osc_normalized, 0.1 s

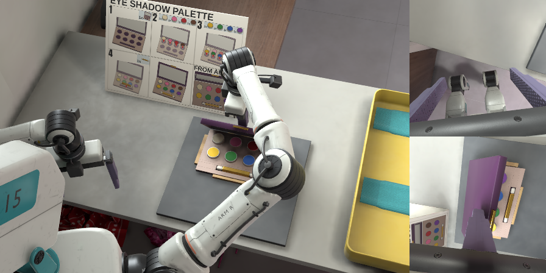R 484 -482 148, 9 -4 -100, -90 43 -10, 0. L 367 -66 137, 0 0 -100, 0 -100 0, 128. Base. Camera -409 -333 1404, 57 -3 -82, -14 -99 -7

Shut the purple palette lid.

[-0.078, 0.039, -0.081, 0.014, 0.040, 0.004, 1.00, 0.000, 0.000, 0.000, 0.000, 0.000, 0.000, -1.00, 0.000, 0.000, 0.000]
